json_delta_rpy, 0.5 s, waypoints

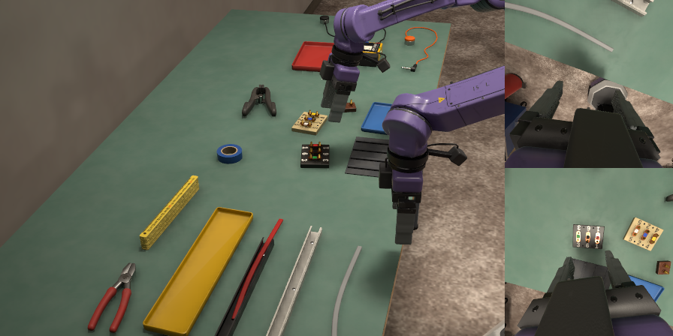R 682 -49 128, 23 6 -97, 27 -96 0, 60. L 540 340 111, 0 0 -100, 0 -100 0, 94. Camera 644 1345 880, 14 -83 -55, -99 -13 -5

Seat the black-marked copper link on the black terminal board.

{"right": {"position": {"x": -2.7, "y": -1.0, "z": 2.8}, "rotation": {"roll": -0.4, "pitch": 1.6, "yaw": 1.9}}, "left": {"position": {"x": 0.4, "y": 0.0, "z": -0.3}}}
